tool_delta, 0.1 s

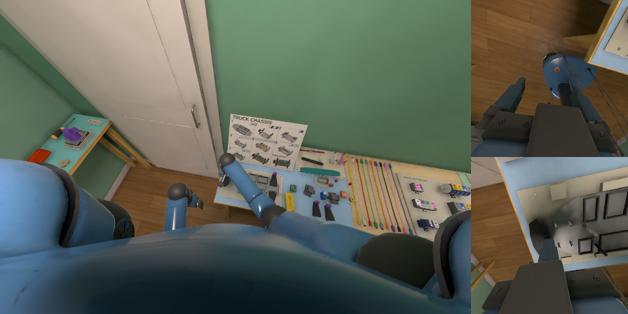R -38 857 342, 0 100 0, 98 0 -20, 0. L -224 823 184, 0 100 0, 99 0 -11, 94. Base. Camera 1727, 0 87 49, 100 0 0

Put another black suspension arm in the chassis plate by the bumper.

R486529479500500499536 L499501500500500500500 B500500500
